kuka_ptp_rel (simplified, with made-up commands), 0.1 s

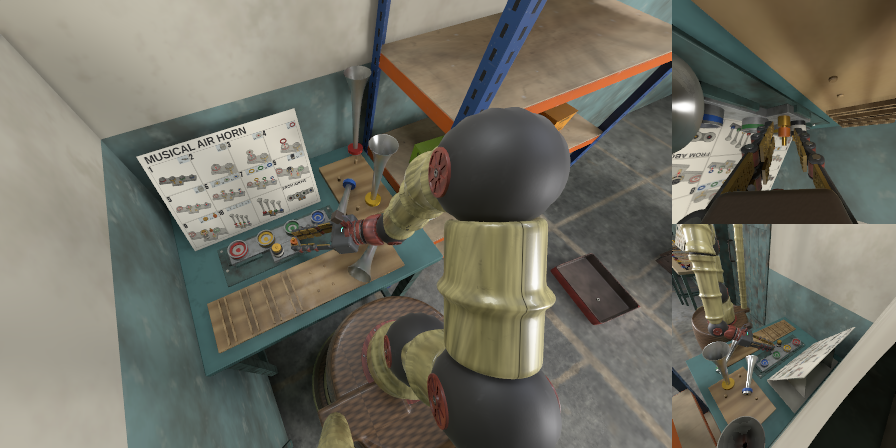R joints 20 -18 61 120 91 60 18, 413 118 59, 44 76 -48, -87 50 -2, 32. Torso joints 96. Camera 37 164 771, 47 -20 -86, -39 -92 0

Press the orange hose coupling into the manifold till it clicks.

PTP_REL {A1 -1.60, A2 -1.85, A3 -1.59, A4 0.32, A5 -2.34, A6 -3.02, A7 -1.00}
